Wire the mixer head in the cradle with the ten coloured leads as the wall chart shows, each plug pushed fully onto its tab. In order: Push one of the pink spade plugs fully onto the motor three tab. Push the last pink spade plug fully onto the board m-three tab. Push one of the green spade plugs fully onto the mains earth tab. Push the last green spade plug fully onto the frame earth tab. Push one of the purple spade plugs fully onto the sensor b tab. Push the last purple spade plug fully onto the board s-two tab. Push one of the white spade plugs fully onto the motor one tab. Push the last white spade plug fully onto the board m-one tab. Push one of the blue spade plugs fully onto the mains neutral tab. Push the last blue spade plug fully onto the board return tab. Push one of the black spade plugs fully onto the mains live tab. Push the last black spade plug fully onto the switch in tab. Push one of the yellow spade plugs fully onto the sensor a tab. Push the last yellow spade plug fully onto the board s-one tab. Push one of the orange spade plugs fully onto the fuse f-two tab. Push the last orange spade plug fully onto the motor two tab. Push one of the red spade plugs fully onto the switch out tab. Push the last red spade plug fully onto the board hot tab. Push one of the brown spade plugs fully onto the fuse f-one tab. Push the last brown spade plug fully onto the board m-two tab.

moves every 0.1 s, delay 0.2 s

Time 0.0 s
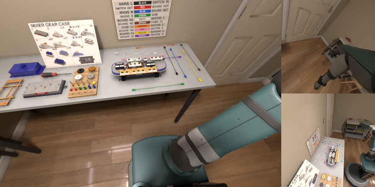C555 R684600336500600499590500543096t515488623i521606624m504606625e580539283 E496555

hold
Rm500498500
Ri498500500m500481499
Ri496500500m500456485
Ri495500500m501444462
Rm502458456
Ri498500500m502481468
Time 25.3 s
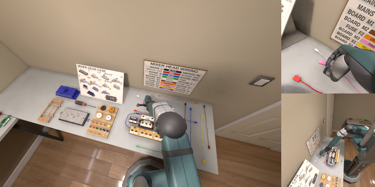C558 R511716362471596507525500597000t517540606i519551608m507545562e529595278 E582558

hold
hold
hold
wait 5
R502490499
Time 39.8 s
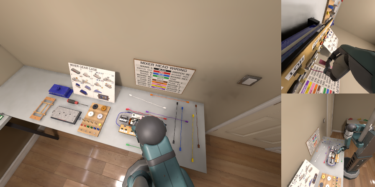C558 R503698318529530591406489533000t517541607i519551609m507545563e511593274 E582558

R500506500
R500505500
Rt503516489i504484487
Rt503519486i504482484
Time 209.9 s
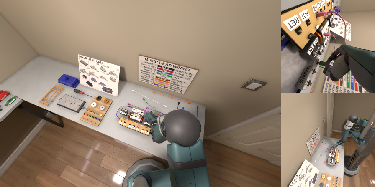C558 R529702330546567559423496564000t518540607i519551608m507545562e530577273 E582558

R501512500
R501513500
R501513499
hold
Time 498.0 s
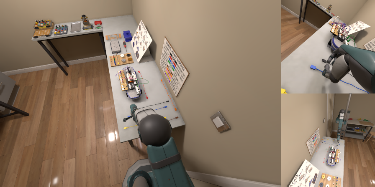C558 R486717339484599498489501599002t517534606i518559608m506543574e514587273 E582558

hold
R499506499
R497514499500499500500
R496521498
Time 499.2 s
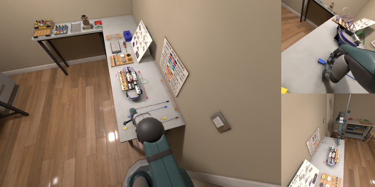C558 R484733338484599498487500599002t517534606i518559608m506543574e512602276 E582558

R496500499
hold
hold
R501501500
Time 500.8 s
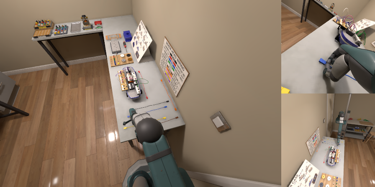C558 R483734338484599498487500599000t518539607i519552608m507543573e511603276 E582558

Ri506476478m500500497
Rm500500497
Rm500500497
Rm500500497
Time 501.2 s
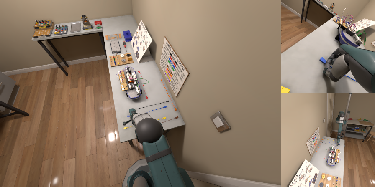C558 R483734338484599498487500599000t518540606i519551608m507544570e511603276 E582558

Rm500500497
Rm500500497
R500500500m500500497
R500494500
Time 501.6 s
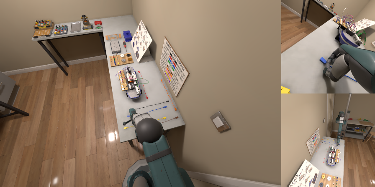C558 R483734338484599498487500599000t518540606i519551608m507544566e511603276 E582558

R500487500t504525480i506477479m500501498
R501479500t503522484i505480483m500501498
R503475500500501500500t503518488i504483487m500501497
R504474501t502515491i503486490
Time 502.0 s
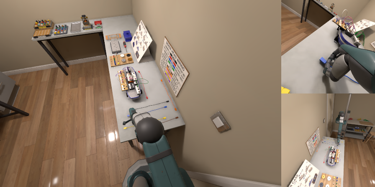C558 R483730338484599498487500599000t518540606i519551608m507544563e511600275 E582558

R504476502500501500500t502514492i503487491m500501499
R503479502
R503483501500501500500t502514491m500500501
R503487500
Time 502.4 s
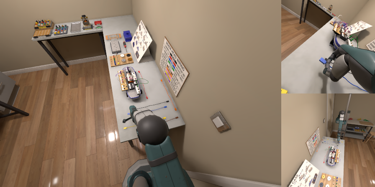C558 R484720339484599498488500599000t518539607i519551609m507545561e513591274 E582558

R502491500
R501495500
Rm500500501
hold
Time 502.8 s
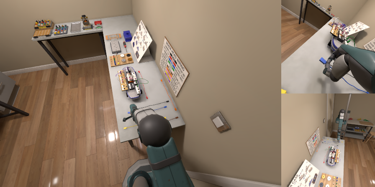C558 R485715339484599498489500599000t517539607i519551609m507545562e514586272 E582558

hold
R502491500
R504480501500501500500
R506469502
R507460502500502500500
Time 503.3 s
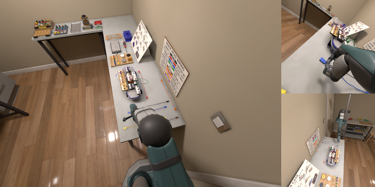C558 R486713339484599498489500599000t517539607i519551609m507545563e514584272 E582558

R509453502
R510449502499502500500t502516490i503485489
R510447503499502500500
R510447503500502500500t503518488i504483487
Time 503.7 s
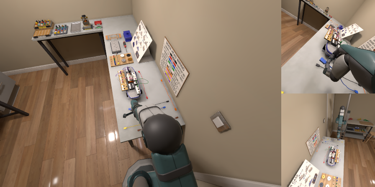C558 R489697340484599499491500600000t517539607i519551609m507545563e517572267 E582558

R510447503t503521485i504481484
R509447504500501499500t504523483i505479482
R506448508502498498500t503520486i504482485m500500499
R500451513504494496500t502516490i503485489
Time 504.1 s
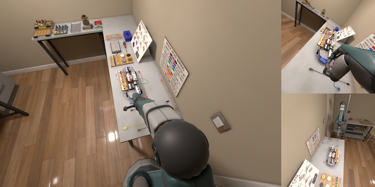C558 R493674341484599499494500600000t518539607i519551608m507545563e522557257 E582558

R490461521508487492500t502514491i503487490
R482473528512482489500
R479487528512481488500t502516490i503485489
R480495524511483489500t503518488i504483487m500500501
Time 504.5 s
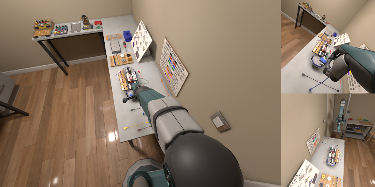C558 R493654347490599505484494599000t518539607i519551609m507545562e524550250 E582558

R482498519510486491500t503521485i504481484
R485499515509489493500t504523483i505479482
R489500511507492495500t503520486i504482485m500500499
R493501508504495497500t502516490i503485489m500501499
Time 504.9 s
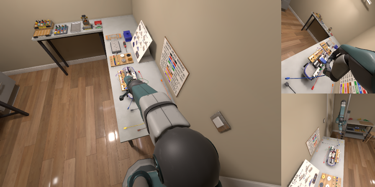C558 R485650358504598520458483589000t518539607i519551608m507545562e521554254 E582558

R496500504502498498500t502514491i503487490
R498500501501499500500
Rm500500501
R500500499m500499501
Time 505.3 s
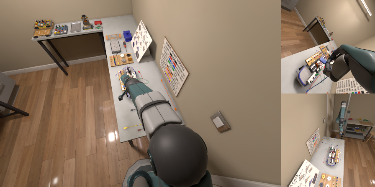C558 R482651362507596527450480584000t518539607i519551609m507546562e519556256 E582558

R500500499500500500500
B499500499
B495500494
B489500488
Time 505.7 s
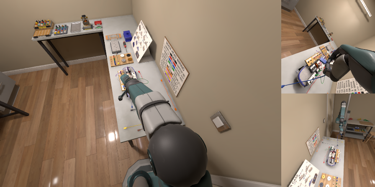C558 R482651362507596527450480584000t517539607i519551609m507545562e519556256 E582558

B483500482
B477500476
R501499500 B471501470
B466501464
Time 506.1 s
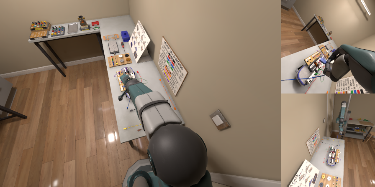C558 R482651362507596527450480584000t517539607i519551609m507545563e519556256 E582558

B461501459
B456502454
R500500500 B451502447
B447503443
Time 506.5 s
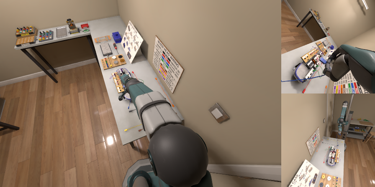C558 R482651362507596527450480584000t517539607i519551609m507545563e519556256 E582558

B443503439
B439504435
R500500500 B435504432
B433504429
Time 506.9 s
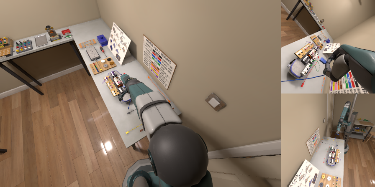C558 R482651362507596527450480584000t517539607i519551609m507545563e517556255 E582558

B431505427
B429505424
B427505423
R500500500500500500500 B425506422
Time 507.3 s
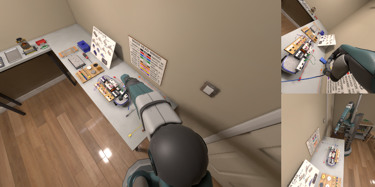C558 R482651362507596528450480584000t517539607i519551609m507545563e519556256 E582558

B425506420
B425506421
B425506421
B426506422
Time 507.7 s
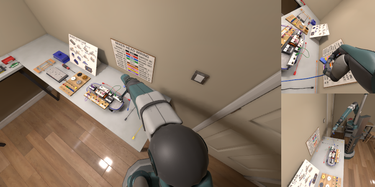C558 R483650362507596528450480584000t517539607i519551609m507545563e520556256 E582558

B428506424
B429506426
B431505429
B434505432
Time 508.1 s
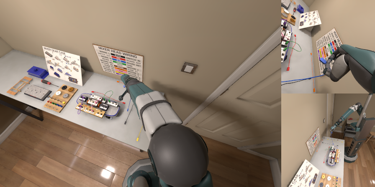C558 R483650362507596528450480584000t517539607i519551608m507545563e520556256 E582558

B437505434
R501500501 B440504437
B443504442
B448503447
